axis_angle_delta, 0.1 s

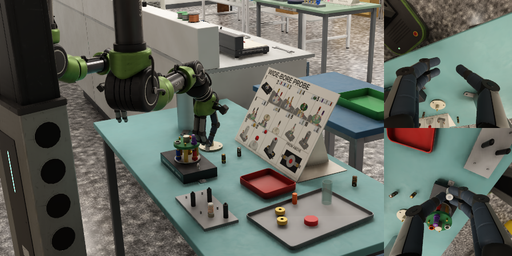R 411 -53 904, 0 -1 -100, -98 -22 0, 2, tips 0 -11 145, 12 9 146, -12 9 147. L 373 391 886, 0 0 -100, 64 77 0, 30, tips 0 24 145, 12 -23 146, -12 -22 146. Base. Camera -549 -1254 1511, 56 75 -34, 79 -61 -5

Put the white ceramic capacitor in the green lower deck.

right position: -0.3 6.9 1.1; rotation: 0.05 0.02 1.00 8.8; gripper: 0.0; thumb: 0.0 0.8 -0.3; index: 0.0 -0.8 -0.3; middle: 0.0 -0.6 -0.3
left gripper: 3.0; thumb: 0.0 -0.1 0.0; index: 0.0 0.0 0.0; middle: 0.0 0.0 0.0
base: 0.0 0.0 0.0
